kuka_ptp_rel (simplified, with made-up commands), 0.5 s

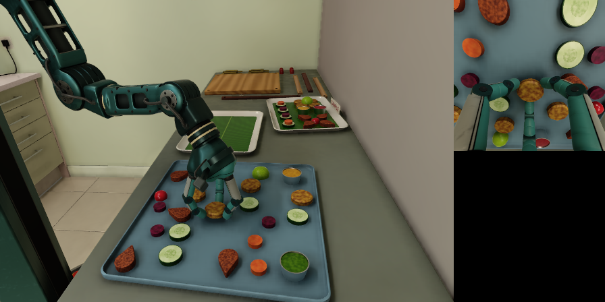R joints 44 17 79 -10 -58 -164, 404 -336 29, 0 1 -100, -53 85 1, 42, tips 0 -28 152, 26 15 152, -26 15 152. Torso joints 746. Base. Camera 287 -838 427, 25 85 -46, 95 -32 -6

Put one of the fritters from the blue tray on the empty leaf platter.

PTP_REL {A1 -12.13, A2 -4.56, A3 13.61, A4 -0.76, A5 -8.95, A6 1.07}
GRIP(26.3)
